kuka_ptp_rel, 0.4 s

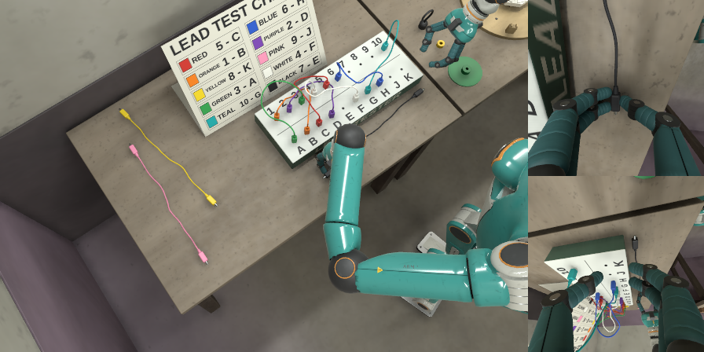R joints 70 85 -64 114 102 -48 -118, 468 -227 117, 20 47 -86, -92 39 0, 35, tips 0 -27 145, 12 26 147, -12 25 146. L joints 65 47 -53 99 62 -93 46, 486 177 17, 6 4 -100, -98 21 -5, 9, tips 0 13 143, 12 -14 146, -12 -13 145. Torso joints 455. Base. Camera 327 643 1351, 21 -24 -95, -77 -64 0

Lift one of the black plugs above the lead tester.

R: GRIP(35.6)
L: PTP_REL {A1 1.27, A2 1.92, A3 5.98, A4 1.60, A5 8.36, A6 -1.34, A7 -1.43}
L: GRIP(0.0)
L: SET_thumb({thumb_x 0.0, thumb_y -1.1, thumb_z -1.1})
L: SET_index({index_x 0.0, index_y 1.2, index_z -1.1})
L: SET_middle({middle_x 0.0, middle_y 1.3, middle_z -0.7})
